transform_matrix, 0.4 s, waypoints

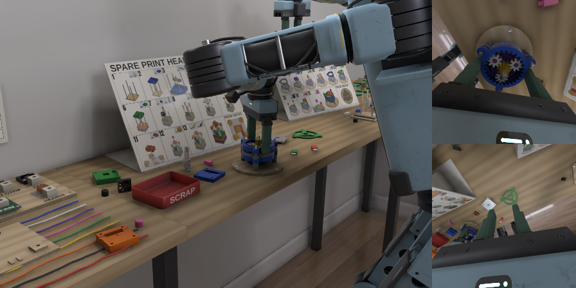R 400 -370 298, 0 0 -100, -57 -82 0, 33. L 371 5 66, 0 0 -100, 67 -74 0, 83. Base. Camera -4 1097 429, 39 -87 -30, -91 -41 0
right matrix: 0.823 -0.568 0.004 0.400 -0.568 -0.823 0.001 -0.370 0.003 -0.003 -1.000 0.298; gripper: 0.033
left matrix: 0.738 0.675 0.004 0.371 0.675 -0.738 0.003 0.005 0.005 0.001 -1.000 0.066; gripper: 0.083
base: 0.000 0.000 0.000

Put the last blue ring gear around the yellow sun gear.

right matrix: 0.823 -0.568 0.004 0.399 -0.568 -0.823 0.001 -0.370 0.003 -0.003 -1.000 0.298
left matrix: 0.735 0.678 0.001 0.371 0.678 -0.735 0.004 0.005 0.004 -0.002 -1.000 0.060; gripper: 0.073
